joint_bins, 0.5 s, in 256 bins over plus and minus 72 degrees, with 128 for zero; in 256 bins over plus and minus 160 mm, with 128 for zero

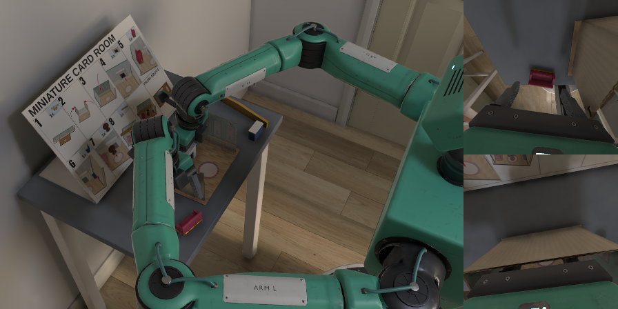R joints 88 17 -85 82 -97 92 66, 653 -16 50, 9 0 -100, 0 -100 0, 65. L joints 95 30 -94 88 -71 105 43, 571 152 74, -36 11 -93, -28 -96 0, 87. Torso joints 486. Base. Camera 184 718 1103, 27 -57 -78, -90 -44 2

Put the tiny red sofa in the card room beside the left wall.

129 128 128 128 129 129 128 185 128 128 125 129 128 125 127 189 129 128 128 128
